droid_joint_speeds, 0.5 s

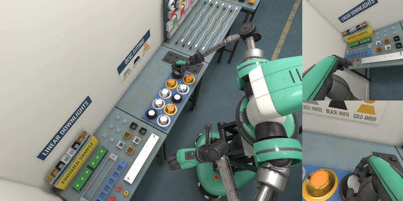R joints 80 102 -113 107 29 -15 104, 403 -504 39, 31 35 -89, 74 -67 0, 20, tips 16 21 106, 17 70 108, 6 44 71, -10 40 64, -22 39 57. L joints 77 61 -36 128 74 -107 53, 413 220 386, 0 0 -100, -100 0 0, 96, tips 15 12 123, 21 -106 124, 4 -106 125, -13 -107 122, -28 -104 102. Torso joints 288. Base. Camera 488 451 1318, 7 -49 -87, -100 -2 -7

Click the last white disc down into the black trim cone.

[-0.15, 0.01, 0.26, 0.10, 0.27, -0.30, -0.31, 0.82, 0.000, 0.000, 0.000, 0.000, 0.000, 0.000, 0.000, 0.000, 0.000, 0.000, 0.000, 0.000, 0.000, 0.000, 0.000, 0.00, 0.00, 0.00, 0.00, 0.00, 0.00, 0.00, 0.00, 0.000, 0.000, 0.000, 0.000, 0.000, 0.000, 0.000, 0.000, 0.000, 0.000, 0.000, 0.000, 0.000, 0.000, 0.000, 0.000, 0.000, 0.000, 0.000]
